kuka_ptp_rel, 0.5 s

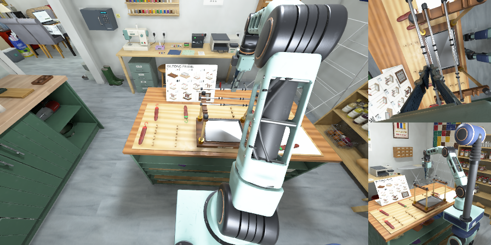R joints 9 32 -4 71 1 76 78, 593 -119 323, 2 -2 -100, -100 2 -2, 6. Torso joints 446. Base. Camera -2 138 718, 65 2 -76, 3 -100 0

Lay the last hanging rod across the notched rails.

PTP_REL {A1 1.11, A2 -16.80, A3 -1.08, A4 26.19, A5 -0.19, A6 -8.62, A7 -3.63}
GRIP(0.3)
